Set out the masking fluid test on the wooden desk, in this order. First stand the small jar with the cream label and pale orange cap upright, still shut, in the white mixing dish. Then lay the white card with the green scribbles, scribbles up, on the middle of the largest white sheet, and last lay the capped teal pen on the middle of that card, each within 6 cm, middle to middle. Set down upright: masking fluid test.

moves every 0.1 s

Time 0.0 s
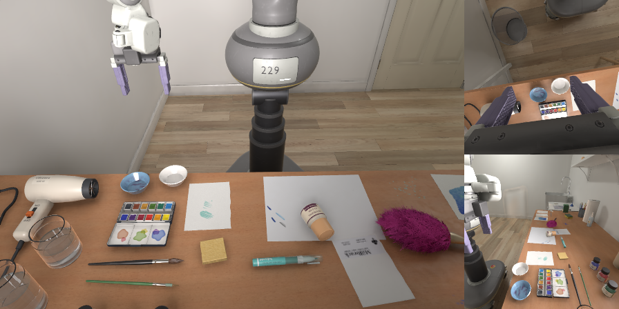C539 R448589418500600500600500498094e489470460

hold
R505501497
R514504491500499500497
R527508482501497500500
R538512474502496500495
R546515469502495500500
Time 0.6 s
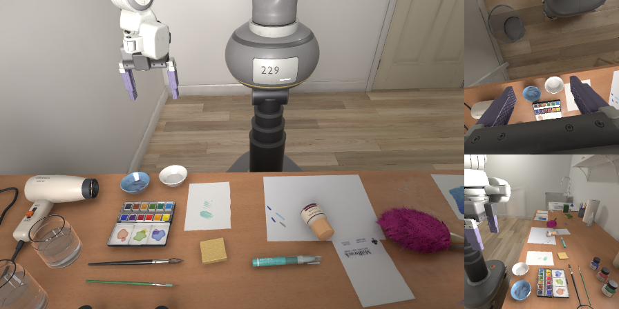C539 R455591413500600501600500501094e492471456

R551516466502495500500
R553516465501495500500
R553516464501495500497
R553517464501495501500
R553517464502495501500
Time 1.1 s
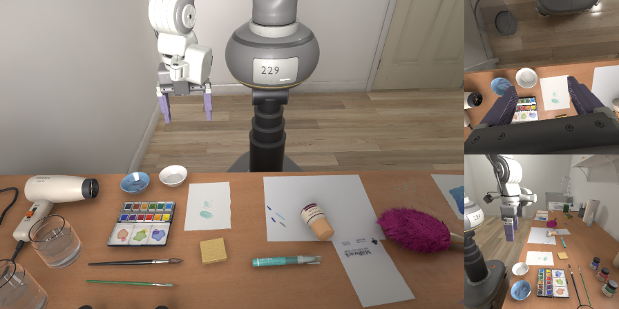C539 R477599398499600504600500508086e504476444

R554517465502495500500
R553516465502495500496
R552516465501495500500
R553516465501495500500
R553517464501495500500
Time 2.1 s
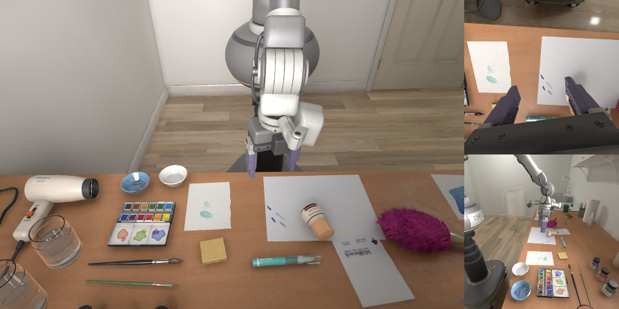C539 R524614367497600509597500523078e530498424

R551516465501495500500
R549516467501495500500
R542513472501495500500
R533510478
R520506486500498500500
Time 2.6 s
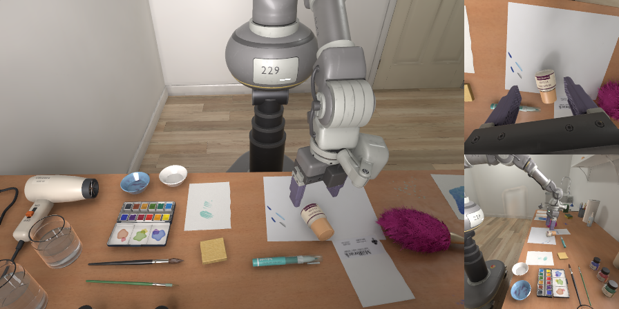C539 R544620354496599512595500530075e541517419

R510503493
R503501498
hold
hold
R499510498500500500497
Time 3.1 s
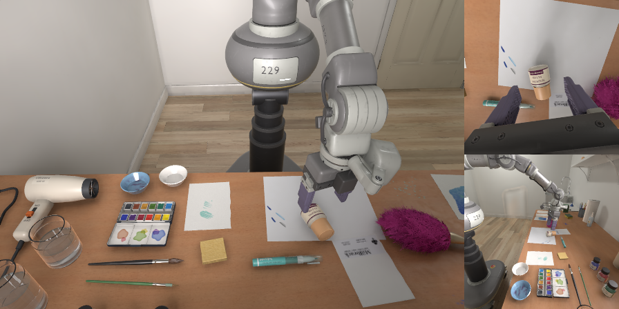C539 R546621352496599512595500531075e543521419

R499522496500500500496
R498534496
R499538496
R499535498
R500530499
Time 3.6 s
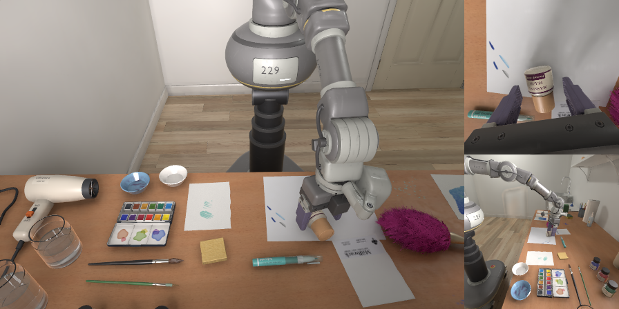C539 R546635351496599512595500531071e542536418

R500519500
R500509500
hold
R500499500500500500468
hold
hold
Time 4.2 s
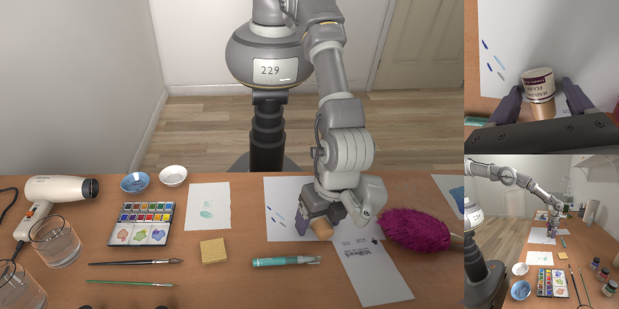C539 R546638351496599512595500531071e542541419

R500500500
hold
hold
hold
hold
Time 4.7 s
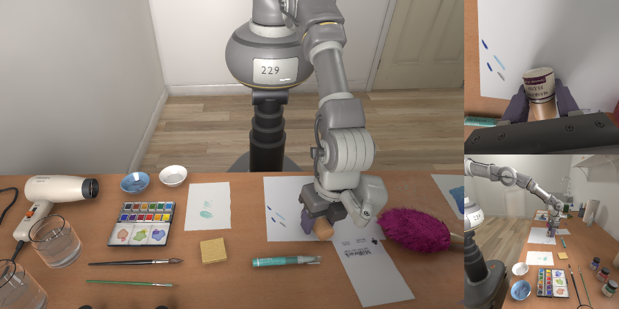C539 R546638351496599512595500531044e542542419

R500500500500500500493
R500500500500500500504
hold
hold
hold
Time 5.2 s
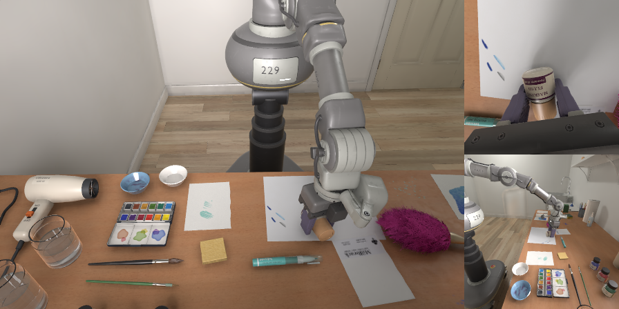C539 R546638350496599512595500531044e542542419

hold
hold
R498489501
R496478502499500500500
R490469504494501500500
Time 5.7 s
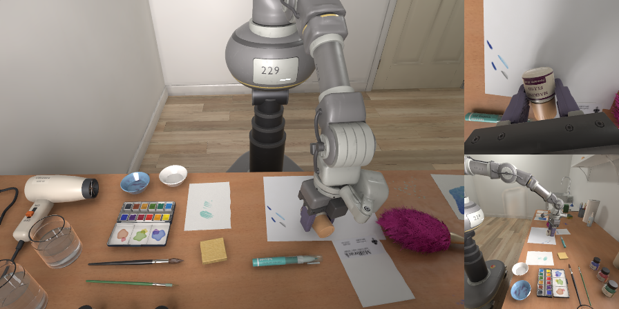C539 R545634351496599511595500531044e542537418

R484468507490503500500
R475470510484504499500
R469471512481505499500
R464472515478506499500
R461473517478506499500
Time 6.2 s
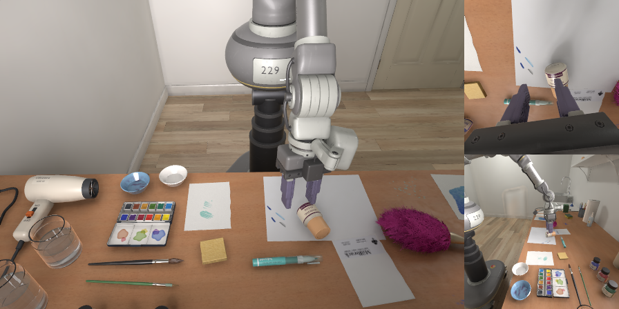C539 R533622355498599485597506523044e536505422

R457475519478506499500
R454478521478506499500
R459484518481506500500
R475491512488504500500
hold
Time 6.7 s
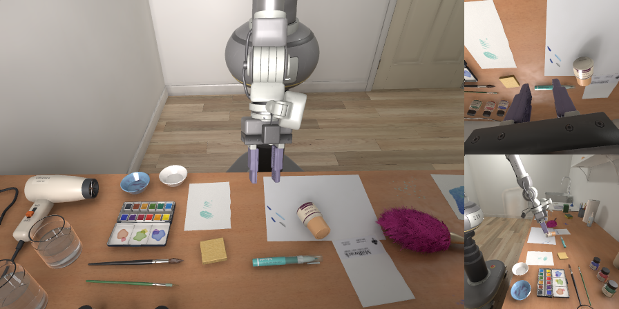C539 R517614362496591459599510513038e524488429

hold
hold
R506501499503499500506
R514503496506497500514
R525507493511495500500
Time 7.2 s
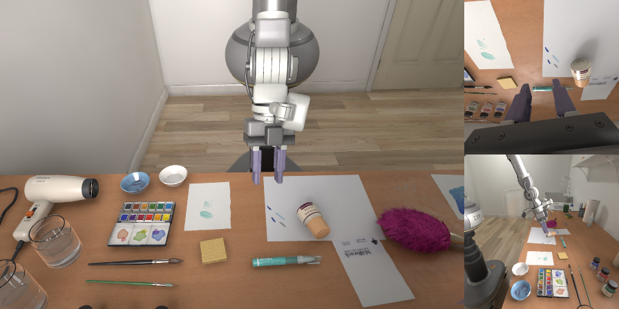C539 R520615361497593462598509516038e525489429

R533509491515493500524
R538511490518493500500
R541510489519492500512
R540510489519492500500
R538509490517492500504
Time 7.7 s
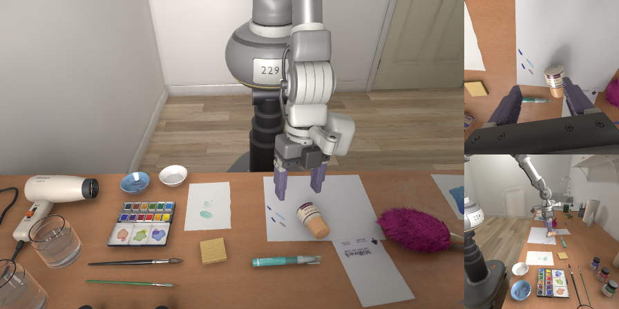C539 R536619357500599488596504528074e534499424

R530507492514494500500
R522505494510496500500
R512502497
R505501498
hold
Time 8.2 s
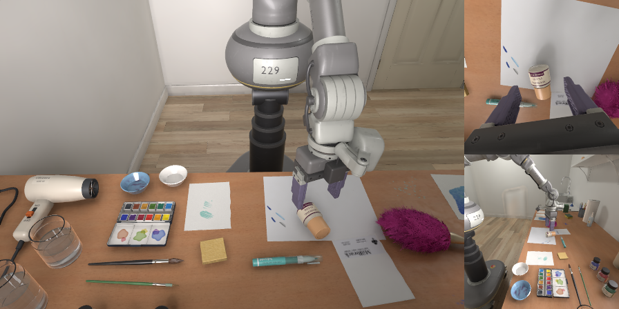C539 R544621355500600500594500533074e539509421

hold
hold
R500510497500500500497
R500521493
R500534492
R500538492
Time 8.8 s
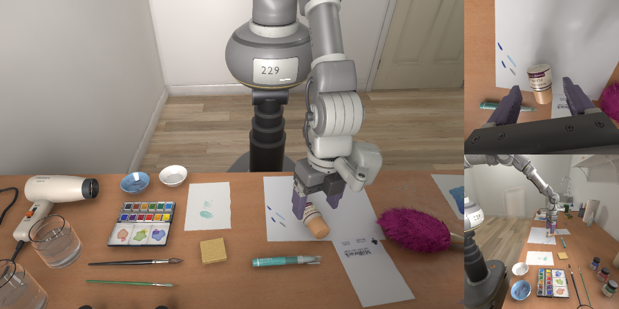C539 R544629352500600501594500533071e539516419

R500536496
R500530498
R500519499
hold
hold
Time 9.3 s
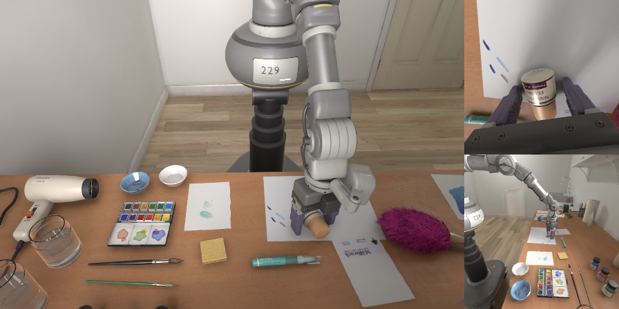C539 R544639351500600500594500533071e539528418

R500500501500500500465
hold
hold
hold
R500499500
hold
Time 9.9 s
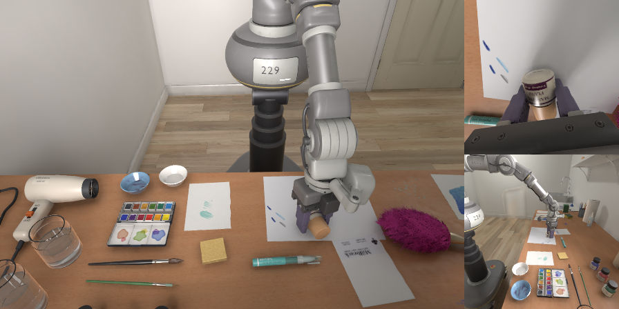C539 R544639352500600500594500533044e539528418

hold
hold
hold
R500499500500500500490
hold
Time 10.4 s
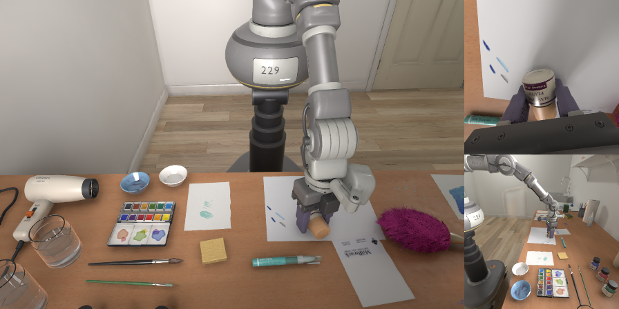C539 R544639351500600500594500533044e539528418

hold
hold
hold
hold
R499489502
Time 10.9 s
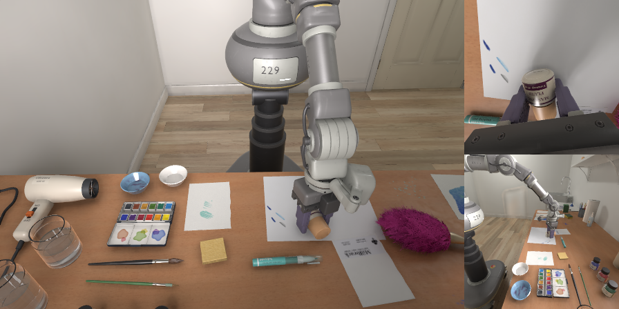C539 R544639351500600500594500533044e539528418

R496478502499500500500
R490469504495502499500
R484468506490503499500
R476470509484505499500
R471470511481505499500
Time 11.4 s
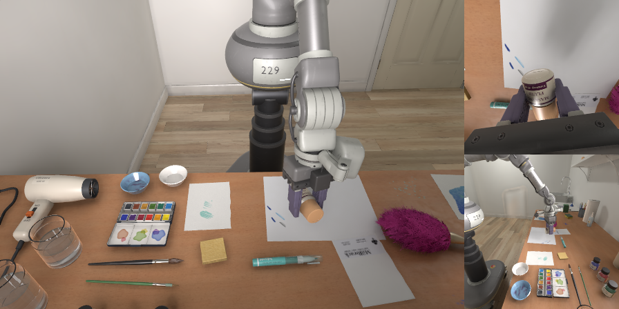C539 R538627354501599486596504529044e536511420

R466471513479506499500
R462472515478506499500
R458474517478507499500
R455477519478507499500
R455482518478507499500
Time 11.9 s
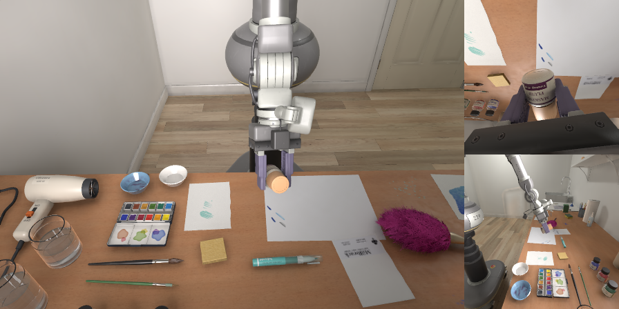C539 R520615360499589455598510518044e524491428

R458486517478506499500
R462490515478506499500
R463492515477506499500
R462494515477506499500
R461495516477506499500
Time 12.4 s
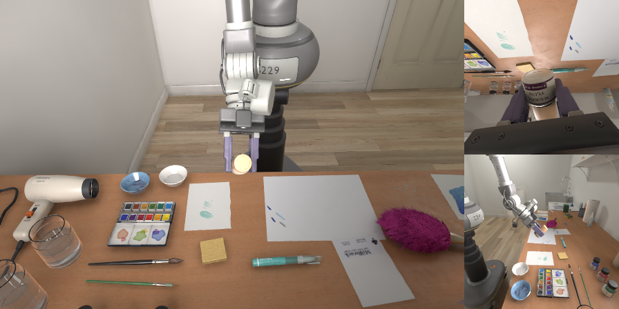C539 R503611367495569428599512505044e506489434

R459497517477506499500
R457498519477507499500
R456499520477507499500
R455498520477507499500
R455498521477506499500
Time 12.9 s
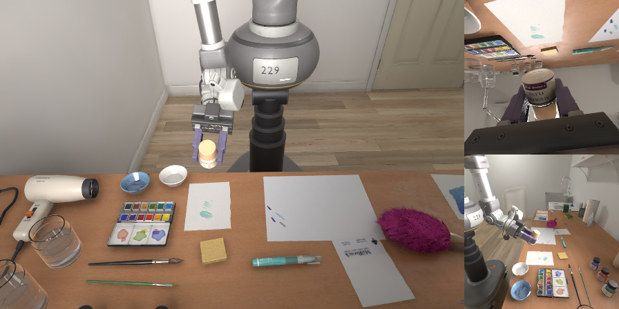C539 R485610375488542410599509491044e488500438

R455498521477506499500
R457499521477506499500
R460499519477506499500
R466501516477506500500
R472505513479506500500
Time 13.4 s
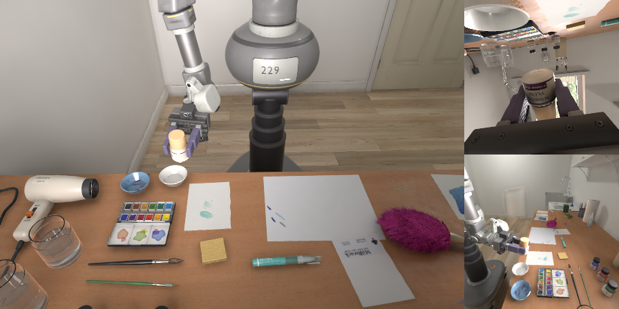C539 R467610383480509402598502481044e472518445

R477519512486504500500
R479531512
R484536510498501500500
R491531505
R497520502
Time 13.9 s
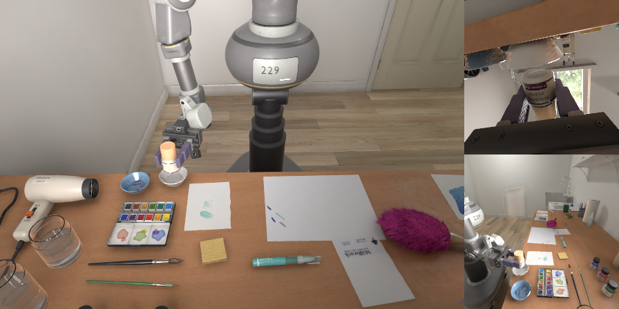C539 R460622387478500403597500478044e468537449

hold
hold
hold
hold
R500502500
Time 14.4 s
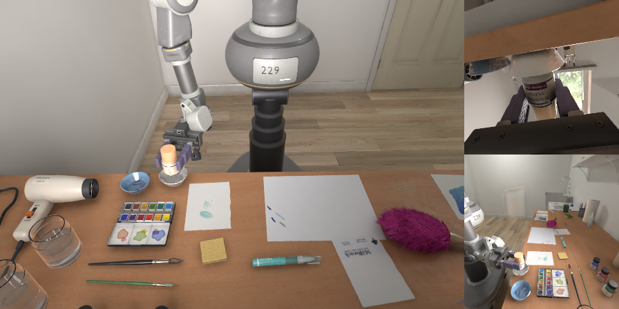C539 R460623387477500403597500477044e468539449

R500504500
R500506500
R501507500
R501507500
R500507500
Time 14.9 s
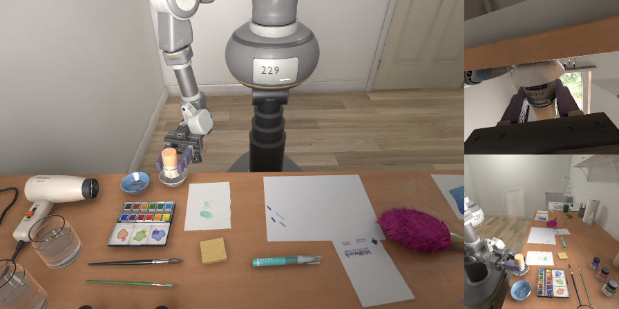C539 R460626387477500403597500477044e468541449

R500506500
R500507500
R501507500
R500507500
R500506500
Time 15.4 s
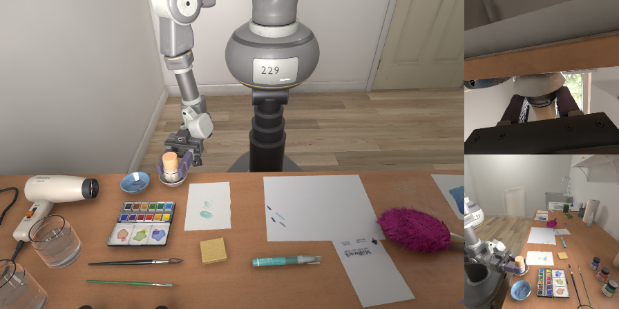C539 R460629387477500403597500477044e469544449

R500506501
R500507501
R500506501
R500500500
hold
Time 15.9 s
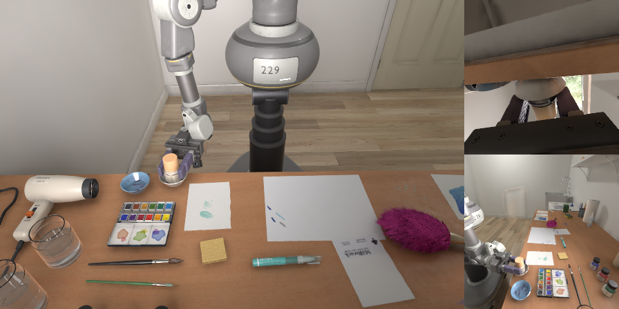C539 R460630387477500403597500477044e469546449

hold
hold
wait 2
R500500500500500500524
hold
hold
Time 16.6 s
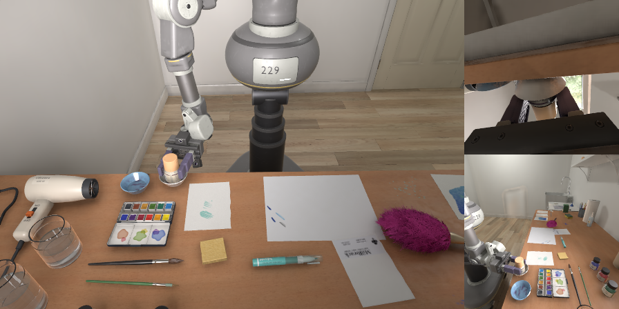C539 R460630387477500403597500477044e469546449

hold
hold
hold
hold
hold
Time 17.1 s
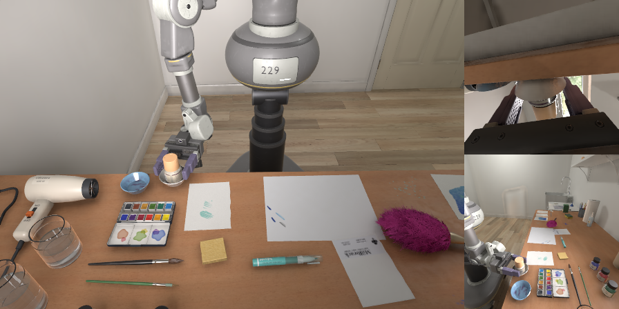C539 R460630387477500403597500477068e469546449

R501491506504500499500
R503481512508500498500
R506466516514500497500
R509460515517499497500
R511466508516496503500
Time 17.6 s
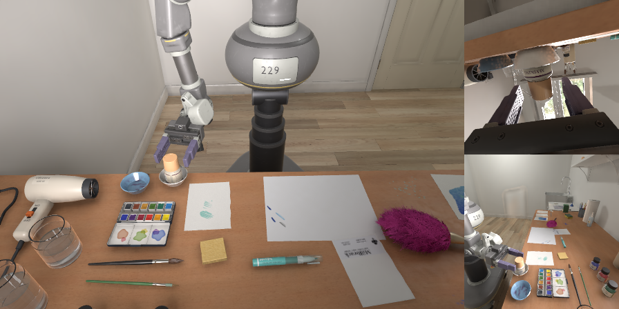C539 R462621391477514404597500477068e468529448

R510481500513492510500
R510494493510488516500
R509499489509487518500
R511500488508487518500
R512501487508487518500
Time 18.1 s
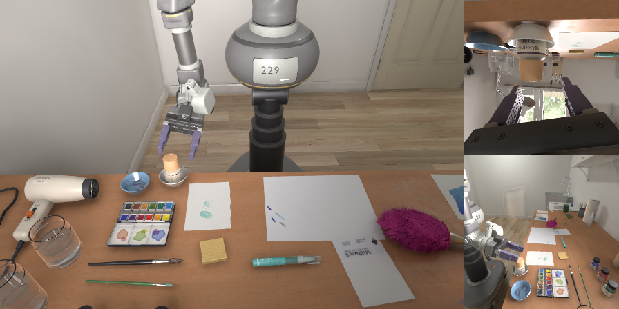C539 R466617389488526404597523494068e475517443

R512502486508487518500
R512502486508487518500
R511501486508487518500
R511501486508487518500
R511501486508488518500
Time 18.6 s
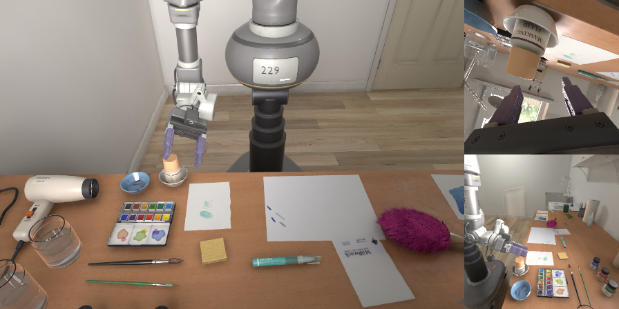C539 R471618383498535406586548517068e484513436

R512502486509488518500
R512501486508488518500
R511501487508487519500
R511502487508487519500
R510502487509487518500
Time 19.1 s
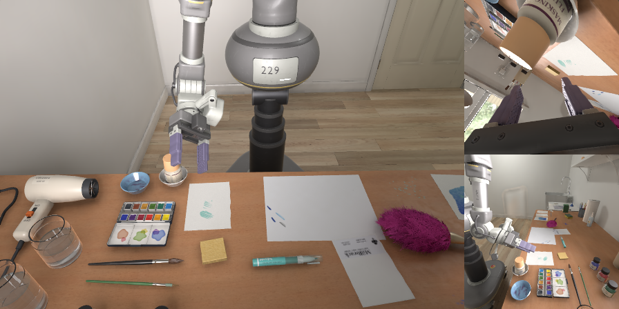C539 R476619377504547412564566538068e495509431

R511501487509488518500
R510501487508488518500
R510502488508487518500
R509502489508487518500
R507502491508487518500
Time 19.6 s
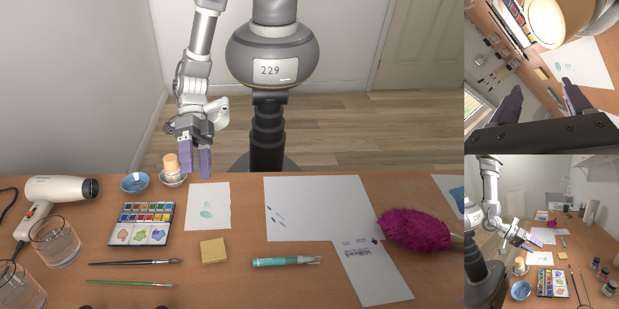C539 R480620372506559419536574557068e506506427

R506503492508488519500
R505504493508488519500
R505505493508488518500
R507511491507490514500
R509518487505493510500
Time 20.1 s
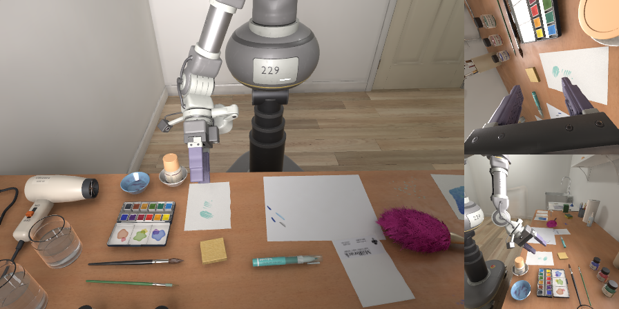C539 R483622368503569427504572569068e517506424

R508524488503496506500
R506525493
R503517498
R501509500
hold
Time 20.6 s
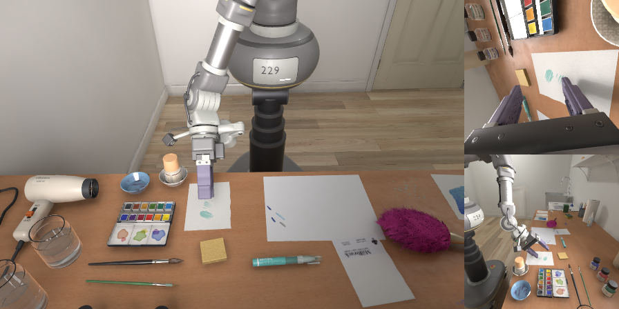C539 R485630365502571429497571571068e520513421

hold
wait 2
R500501500
R500504500
R500506500
R500507500
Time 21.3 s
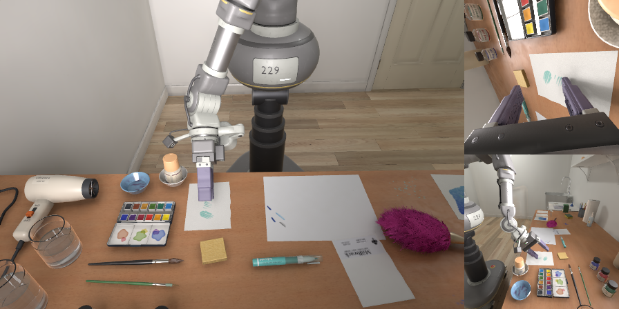C539 R485632365502571429497571571067e520515421

R500507500
R500499500
R500499500
hold
hold
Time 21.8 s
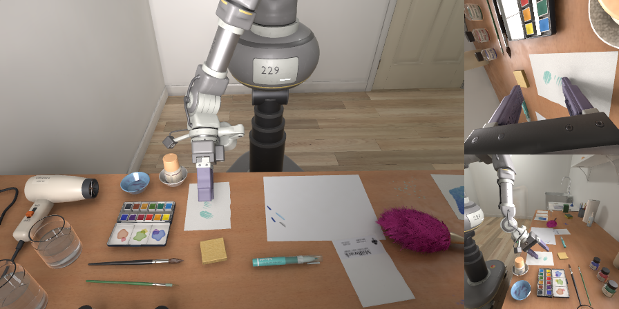C539 R485632365502571429497571571068e520515421

hold
hold
R502500509
R504501518
R506501530
R507500536
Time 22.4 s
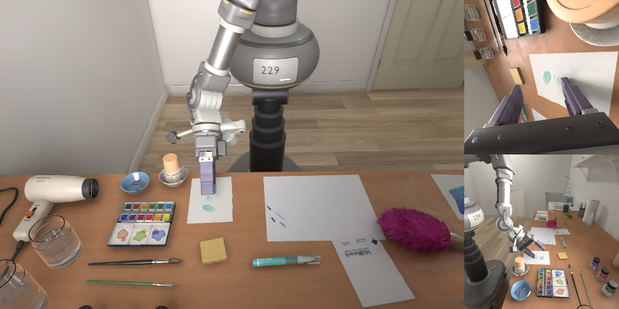C539 R487632371502571429497571571067e520514421

R507500540
R507500539
R506501533
R505501525
R503501514
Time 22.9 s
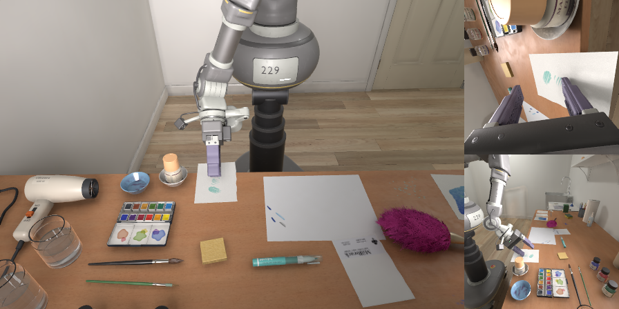C539 R489632386502571429497571571067e521513421

R502500507
hold
hold
hold
R500495506
R500490516
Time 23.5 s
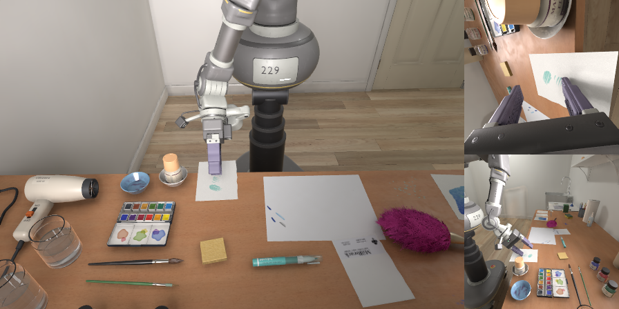C539 R489632387502571429497571571068e521512421

R499489533
R499494547
R498505551
R499515544
R500525524
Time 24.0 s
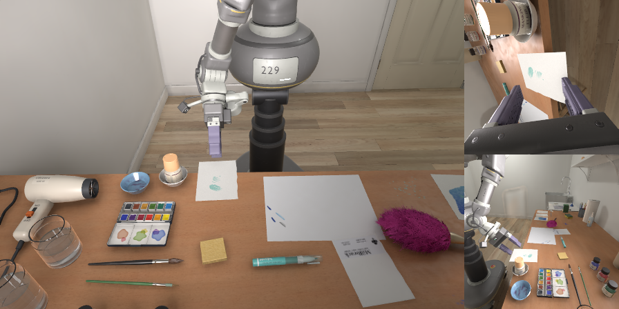C539 R489631404502571429497571571068e517514422

R500531503
R501528485
R501520476
R501505476
R500491480500501500500
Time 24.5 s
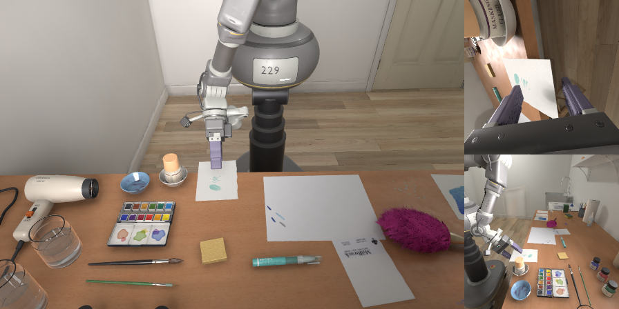C539 R489641400502571429497571571068e516523420

R500477487
R500470492500500500462
R500469494
R500473495
R500482496
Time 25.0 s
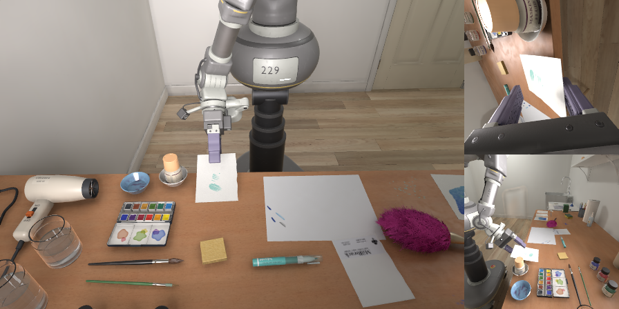C539 R489630396502571429498571571068e519511422

hold
hold
R500500500500500500469
hold
hold
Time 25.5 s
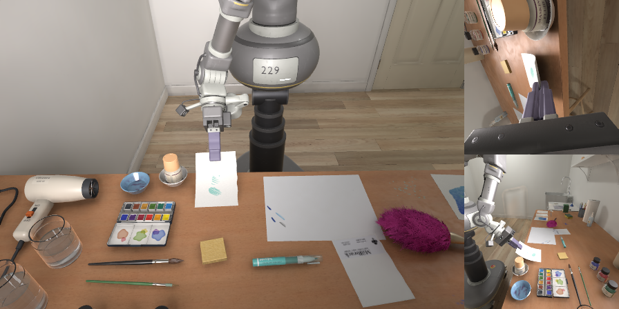C539 R489628395502571429498571571002e519509422

hold
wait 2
R500490496
R500479491
R501463483
R503455478
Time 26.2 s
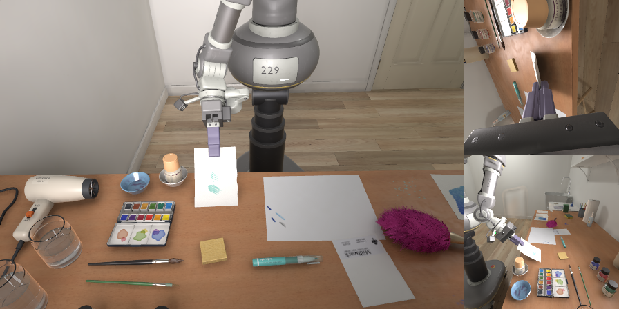C539 R489620392502571430498571571002e520503424

R516455475
R531463475500501500500
R548478478
R558489481499502500500e549487504
R563497484
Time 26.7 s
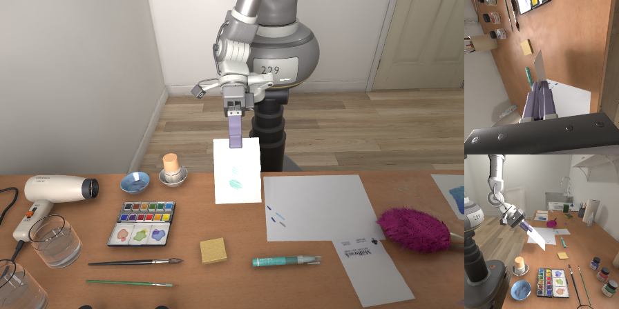C539 R506608382501571429499571571002e534488429

R565500485
R565500485500501500500
R564500485
R564500485500502500500
R563501485
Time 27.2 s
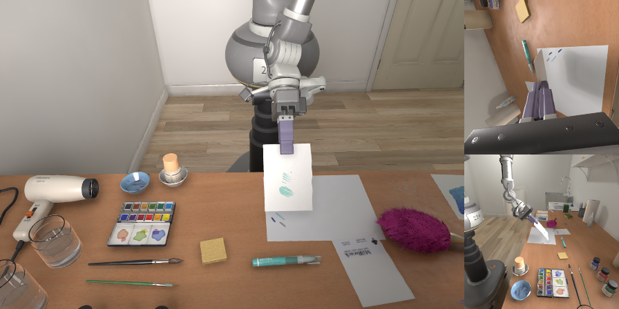C539 R534608376499571429500571571002e556487432

R559509487
R552519489500501500500
R535530496
R517536503
R504535511
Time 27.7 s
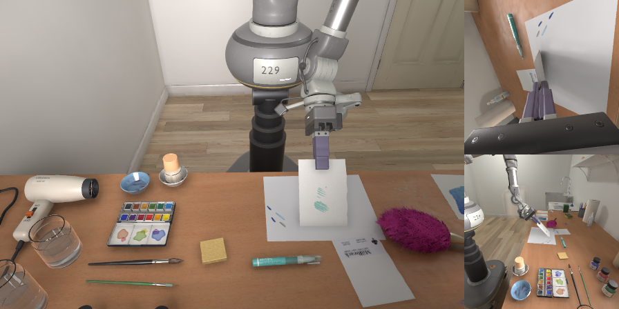C539 R550619373498571429501571571002e572496433

R500531515
R501526515
R500521514
R500514509
hold
